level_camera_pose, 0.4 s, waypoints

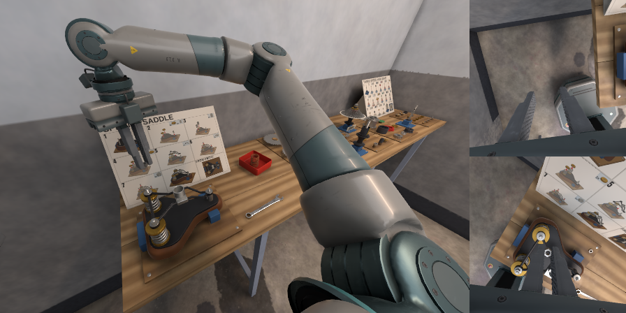R -242 266 359, 1 100 0, 57 0 82, 12. L -467 304 154, 0 100 0, 86 0 51, 44. Base. Head -38 35. Camera 487, 0 57 82, 100 0 0
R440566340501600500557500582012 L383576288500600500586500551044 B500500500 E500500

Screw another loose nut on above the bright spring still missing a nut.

R436584337500600500507500600000 L383576289
